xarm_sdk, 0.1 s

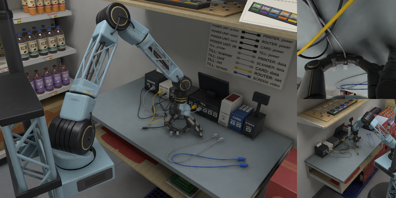R 631 62 4, -10 -14 -99, 77 -63 1, 0, tips 0 -14 157, 30 123 159, 0 7 159, -30 119 162. Base. Camera -126 -818 851, 47 73 -49, 85 -53 2
arm.set_servo_cartesian([631.4, 62.4, 4.3, 179.2, 9.9, 50.7])
arm.set_gripper_position(0)
arm.move_thumb(0.0, -14.3, 156.6)
arm.move_index(30.3, 122.7, 158.7)
arm.move_middle(0.0, 7.2, 158.9)
arm.move_ring(-30.3, 118.7, 162.1)
base.move(0.0, 0.0, 0.0)

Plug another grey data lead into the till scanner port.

arm.set_servo_cartesian([630.0, 62.4, 10.1, 179.5, 10.0, 50.8])
arm.set_gripper_position(3)
arm.move_thumb(0.0, -4.7, 151.1)
arm.move_index(30.3, 114.7, 164.7)
arm.move_middle(0.0, -8.8, 148.6)
arm.move_ring(-30.3, 110.7, 168.1)
